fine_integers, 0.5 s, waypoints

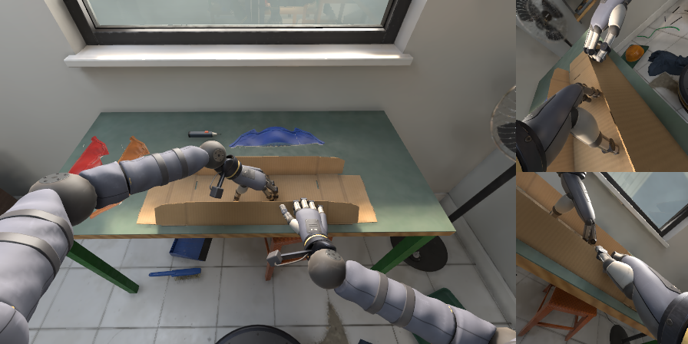R 440 -119 802, 35 0 -94, 94 0 35, 0, tips 65 95 80, 23 81 105, 5 86 112, -13 78 105, -32 69 91. L 537 9 794, 2 -3 -100, 0 100 -3, 96, tips 14 13 122, 21 -106 124, 8 -109 125, -13 -107 122, -28 -104 102. Base. Head 0 50. Camera 123 0 1421, 64 0 -77, 0 -100 0
43987,-11937,80209,20219,20299,3717,0,6474,9520,7969,2347,8084,10495,453,8644,11210,-1274,7776,10548,-3195,6850,9113,53732,852,79412,59,31189,-464,9600,1416,1300,12225,2114,-10577,12420,837,-10926,12464,-1257,-10681,12159,-2845,-10407,10243,0,0,0,-25,8739

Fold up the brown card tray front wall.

39140,-12928,82982,20231,20402,3611,0,6471,9513,7976,2371,8042,10507,453,8706,11204,-1271,7787,10552,-3198,6860,9117,53030,1215,77329,71,31429,-9,9040,2117,818,12321,2112,-10565,12424,815,-9563,12732,-1257,-10691,12154,-2816,-10436,10223,-2,-1,0,-32,8739
